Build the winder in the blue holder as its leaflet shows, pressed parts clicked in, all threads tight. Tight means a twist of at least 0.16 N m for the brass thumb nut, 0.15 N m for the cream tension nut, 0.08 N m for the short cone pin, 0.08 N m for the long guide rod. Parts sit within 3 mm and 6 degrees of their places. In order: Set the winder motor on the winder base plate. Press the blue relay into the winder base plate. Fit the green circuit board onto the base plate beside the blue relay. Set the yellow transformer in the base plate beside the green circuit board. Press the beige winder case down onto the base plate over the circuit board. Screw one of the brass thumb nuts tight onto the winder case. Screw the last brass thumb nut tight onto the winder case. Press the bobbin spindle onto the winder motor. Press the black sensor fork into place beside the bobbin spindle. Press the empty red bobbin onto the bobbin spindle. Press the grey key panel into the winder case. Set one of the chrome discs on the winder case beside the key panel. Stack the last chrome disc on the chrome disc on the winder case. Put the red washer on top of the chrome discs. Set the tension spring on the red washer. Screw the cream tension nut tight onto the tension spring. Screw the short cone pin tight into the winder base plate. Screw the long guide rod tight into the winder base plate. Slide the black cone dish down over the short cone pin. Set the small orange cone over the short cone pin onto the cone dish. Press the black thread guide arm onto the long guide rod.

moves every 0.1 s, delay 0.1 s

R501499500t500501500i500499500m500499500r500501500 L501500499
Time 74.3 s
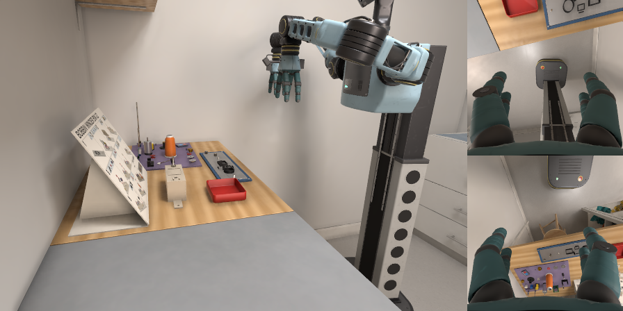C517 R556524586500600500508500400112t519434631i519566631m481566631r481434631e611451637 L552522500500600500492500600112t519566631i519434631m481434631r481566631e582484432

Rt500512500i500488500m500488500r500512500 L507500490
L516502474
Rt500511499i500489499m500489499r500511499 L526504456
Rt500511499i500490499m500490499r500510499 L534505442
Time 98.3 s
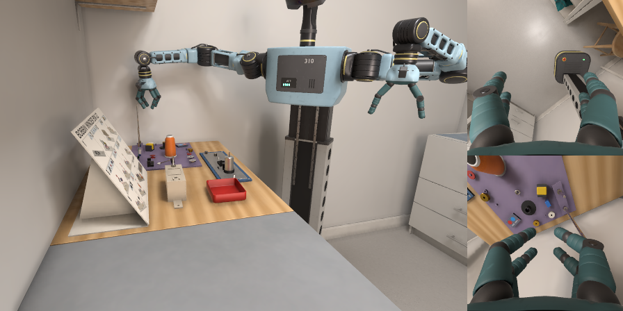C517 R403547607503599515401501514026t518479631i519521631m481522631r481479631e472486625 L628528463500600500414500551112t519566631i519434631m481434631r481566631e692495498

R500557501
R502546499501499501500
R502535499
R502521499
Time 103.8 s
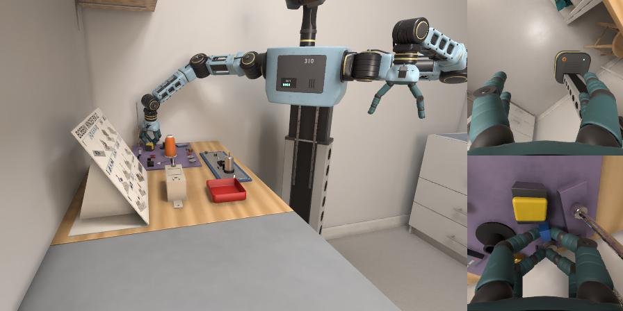C517 R402593607487595528401485507009t518488630i519513630m481506627r481495627e467497618 L627528463500600500414500551112t519566631i519434631m481434631r481566631e692495498

Rt500513495
hold
hold
Rt500521489i500468480m500477485r500523485
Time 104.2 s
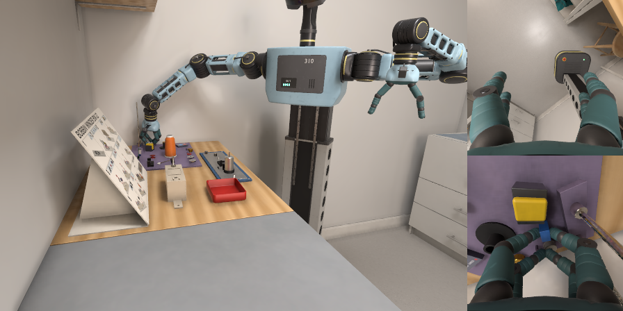C517 R402593607487595528401485507009t518488630i519512630m481506628r481495627e467497618 L627528463500600500414500551112t519566631i519434631m481434631r481566631e692495498

Rt500527484i500460470m500469476r500531476
R501498500m500469476
R500496501t500527484m500469476r500531476
R501491501i500460469m500468475r500531475
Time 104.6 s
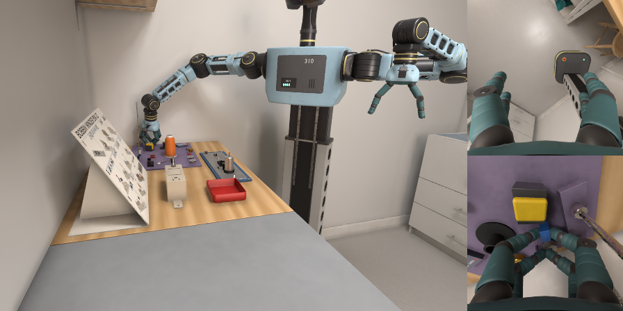C517 R402593607487595528401485507007t518488630i519512630m481506627r481496627e467497618 L627528463500600500414500551112t519566631i519434631m481434631r481566631e692495498

R502486501
R504480501
R507475503
R510472503e508484514
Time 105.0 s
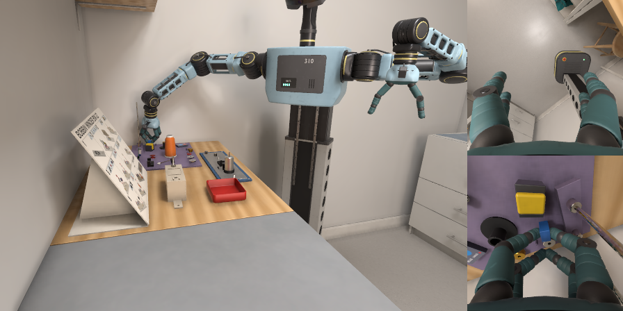C517 R402588607487595528401485507007t519488630i519512630m481506627r481496627e467495620 L627528463500600500414500551112t519566631i519434631m481434631r481566631e692495498

R512472504
R513476504
R511482505
R508489503
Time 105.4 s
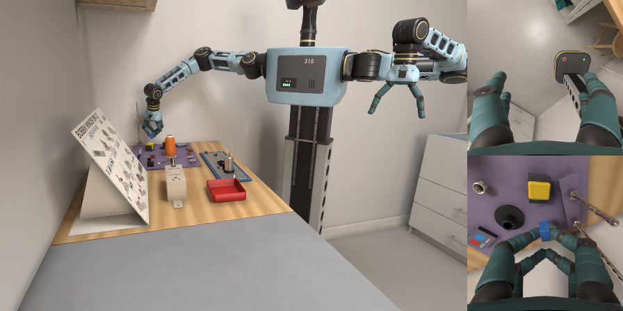C517 R406580608487595528401484506007t519488630i519512630m481506627r481496627e471489624 L628528463500600500414500551112t519566631i519434631m481434631r481566631e692496498

hold
hold
hold
hold
hold
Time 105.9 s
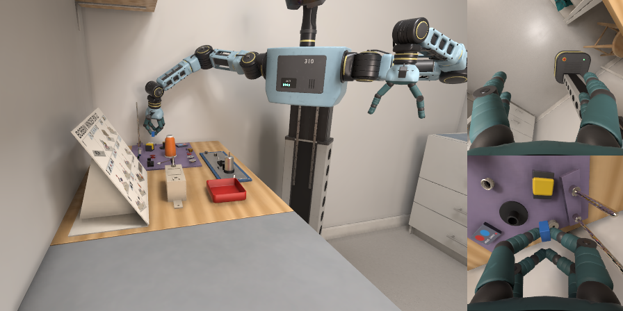C517 R407578608487595528401485507007t519488630i519512630m481506627r481496627e472487626 L627528463500600500414500551112t519566631i519434631m481434631r481566631e692496498

R506492497500500491500
R513486491500499484500
R526483482500498484500
R538485472
R552489464500497496500
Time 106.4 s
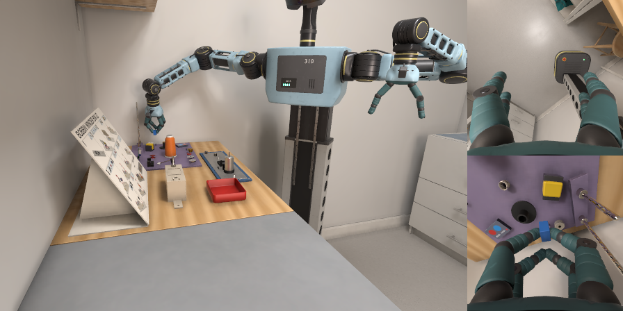C517 R411575606499596528400497506007t519488630i519512630m481506627r481496627e471488625 L627528463500600500414500551112t519566631i519434631m481434631r481566631e692496498

R562492458500497499500
R568494454500496500500
R570495453500496499500e503498504
R571496452500495499500
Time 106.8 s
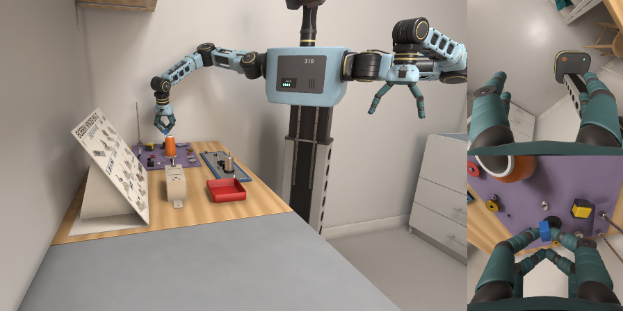C517 R428572592500596528400499502007t519488630i519512630m481506627r481496627e474483627 L628528463500600500414500551112t519566631i519434631m481434631r481566631e692496498

R570496452500495499500
R570497452499495499500
R570497452499495499500
R571496452499495499500
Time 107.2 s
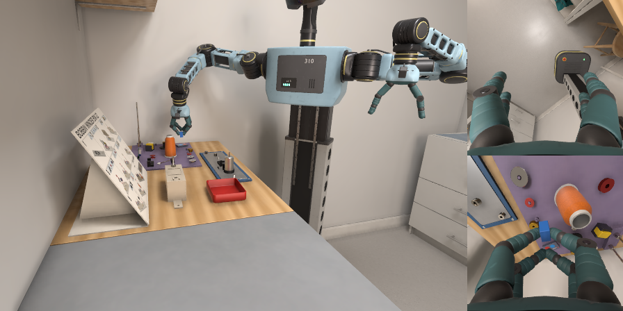C517 R450570576498596528400499496007t519488630i519512630m481506627r481496627e473485626 L628528463500600500414500551112t519566631i519434631m481434631r481566631e692495498

R571496452500495499500
R570496452500495499500
R570498452500495499500
R569501453499495499500
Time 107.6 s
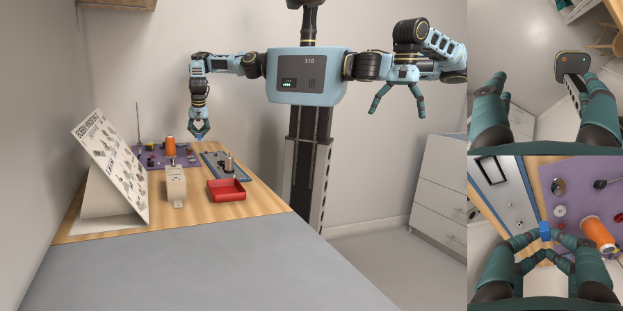C517 R472569559497596528400500490007t519488630i519512630m481506627r481496627e466496617 L628528463500600500414500551112t519566631i519434631m481434631r481566631e692495498

R567507454499495499500e494558433
R560519459499496500500e501552435
R551532466500497500500
R536541477500497500500
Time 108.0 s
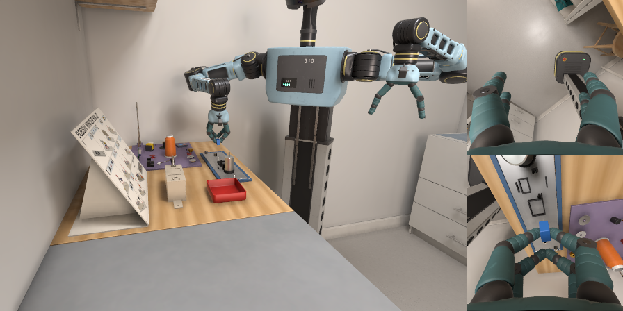C517 R493571543496596528401500485007t519488630i519512630m481506627r481496627e462515597 L628528463500600500414500551112t519566631i519434631m481434631r481566631e692495498

R523544487
R511540495
R504532499498499499500
R501521501
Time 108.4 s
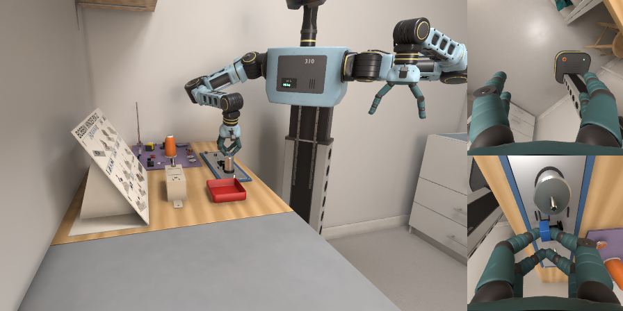C517 R502585536495596529402500482007t519488630i519512630m481506627r481496627e465526585 L628528463500600500414500551112t519566631i519434631m481434631r481566631e692496498

R500511501
hold
Rt500526485i500460468m500469476
hold
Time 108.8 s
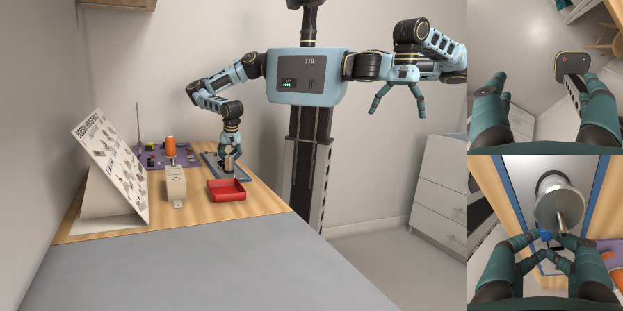C517 R503590536496596527402501482007t519488630i519512630m481506627r481496627e466527586 L628528463500600500414500551112t519566631i519434631m481434631r481566631e692496498

hold
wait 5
R499501502
hold
hold
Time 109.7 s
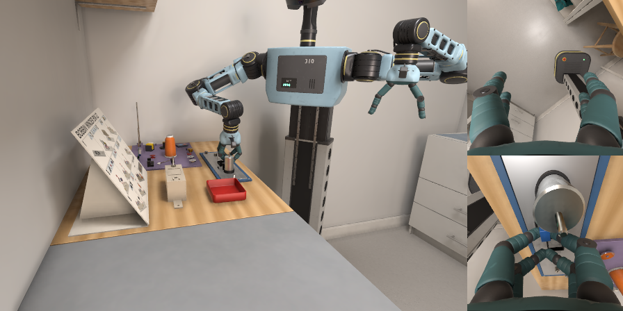C517 R502590536496596527402501482007t519488630i519512630m481506627r481496627e466527586 L628528463500600500414500551112t519566631i519434631m481434631r481566631e692496498

Ri501459467m500468475
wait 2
R499499501497500500500
R498499501493500498500
R497500502492500495500
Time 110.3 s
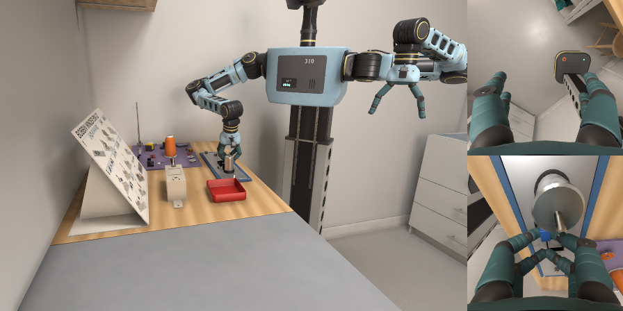C517 R502590536496597526402500482007t519488630i519512630m481506627r481496627e466527586 L628528463500600500414500551112t519566631i519434631m481434631r481566631e692496498

R497501502493500492500
R498502502496500493500
R499502501498500495500
R499502501
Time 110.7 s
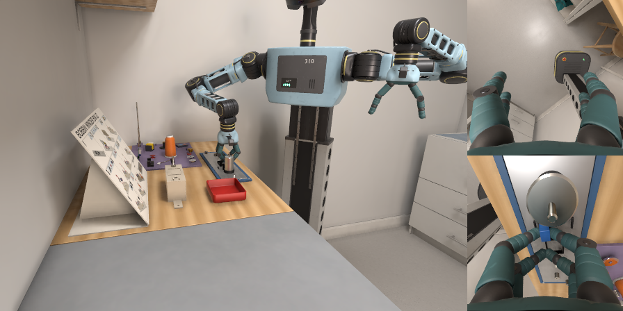C517 R502591536502598519402506481007t519488630i519511630m481506627r481496627e464524592 L628528463500600500414500551112t519566631i519434631m481434631r481566631e692496498

hold
R499501502
R498500503
R498500503500500501500
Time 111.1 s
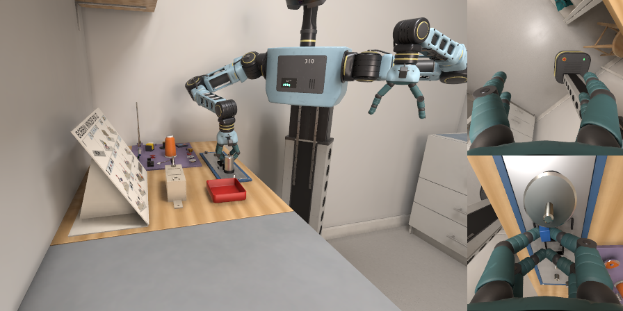C517 R501591536504598518402507481007t519488630i519511630m481506627r481496627e464523593 L628528463500600500414500551112t519566631i519434631m481434631r481566631e692496498

R498500502501500503500
R500500501502500507500
R502500500503500511500
R503500499504500514500
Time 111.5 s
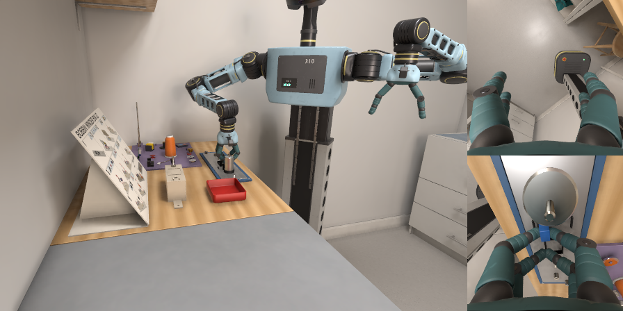C517 R501591537500598520402503481007t519488630i519511630m481506627r481496627e464524592 L628528463500600500414500551112t519566631i519434631m481434631r481566631e692496498

R504501499505500514500
R503501499503500510500
R502502500502500506500
hold
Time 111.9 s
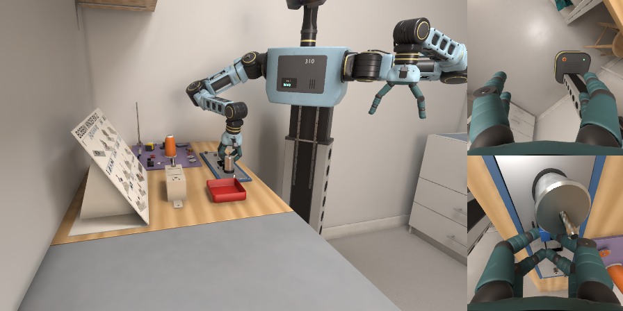C517 R502592536487596525402491481007t519488630i519511630m481506627r481496627e466528586 L628528463500600500414500551112t519566631i519434631m481434631r481566631e692496498

hold
hold
R500501501
R500503501i501459467
R500505501i501459467
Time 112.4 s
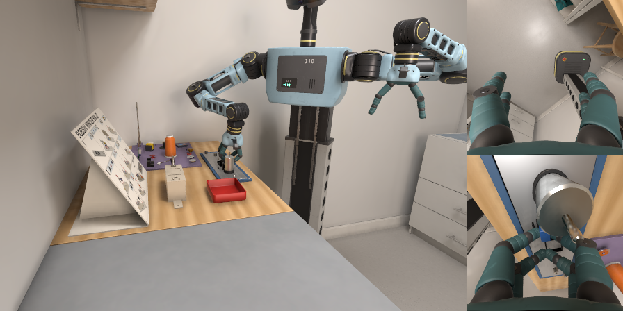C517 R502592536485596525402490481007t519488630i519511630m481506627r481496627e467529584 L628528463500600500414500551112t519566631i519434631m481434631r481566631e692496498

R500506501i501459467
R500507501i501459467
R500509501500500499500i501459467
R500509501i501459466
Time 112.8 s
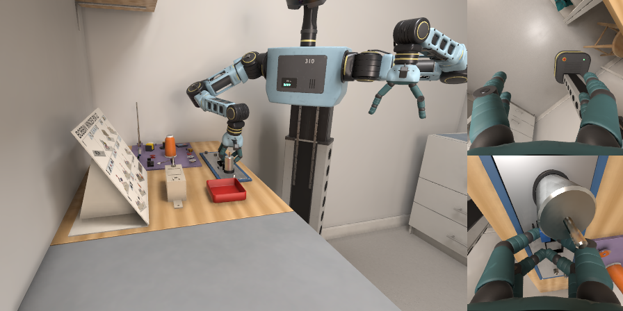C517 R502593536485596525402490481007t519488630i519511630m481506627r481496627e467529584 L628528463500600500414500551112t519566631i519434631m481434631r481566631e692496498

R499509501i501459466
R499509501t500528483i500460469m500467474r500532474
Rt500529482i500459468m500467473r500532473
Ri500459467m500466472r500533472
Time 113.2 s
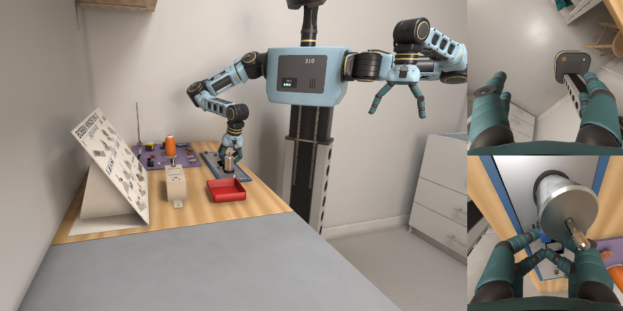C517 R502593536486596524402490481007t518489629i519512630m481506627r481496627e467529585 L628528463500600500414500551112t519566631i519434631m481434631r481566631e692495498

Ri500458466
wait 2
R499503501
R499498501t501522487i500465477m500472480r500527480
R499498501t500508497i500487495m500490495r500510495
R499498501t500499500i500501500m500501500r500499500
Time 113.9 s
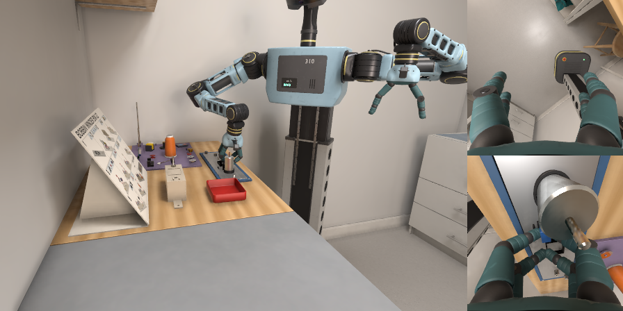C517 R503593536486596524402490481007t518489629i519512630m481506627r481496627e467529585 L628528463500600500414500551112t519566631i519434631m481434631r481566631e692496498

Rt500498500i500503500m500503500r500497500
Rt500497500i500505500m500504500r500496500
hold
Ri500502500
